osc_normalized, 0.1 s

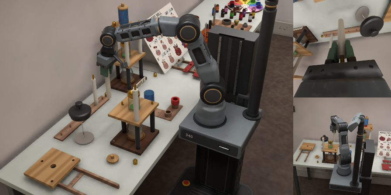R 245 -450 1148, 1 -18 -98, 100 4 0, 21. Base. Camera 1388 480 2006, -70 -44 -57, -51 86 -3

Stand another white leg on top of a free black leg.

[0.029, 0.123, 0.053, 0.000, 0.000, 0.000, 1.00, 0.000, 0.000, 0.000]
